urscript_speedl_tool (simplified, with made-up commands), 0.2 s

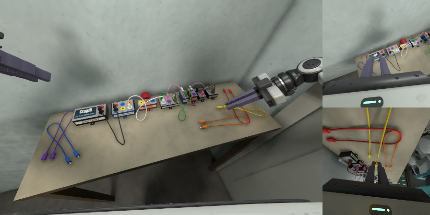R 306 398 350, -68 73 7, -10 0 -100, 11. L -313 176 254, -2 82 57, 100 1 3, 21. Base. Head -2 50. Camera 1338, 0 76 65, 100 0 0

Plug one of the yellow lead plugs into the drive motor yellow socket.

right: speedl(in_tool([-0.050, 0.011, -0.016, -0.08, 0.13, -0.10]), a=5)
right: rq_move(255)
left: speedl(in_tool([0.000, 0.000, 0.000, 0.00, 0.00, 0.00]), a=5)
left: rq_move(214)
set_base([0.000, 0.000, 0.00])
set_head([0.00, 0.00])
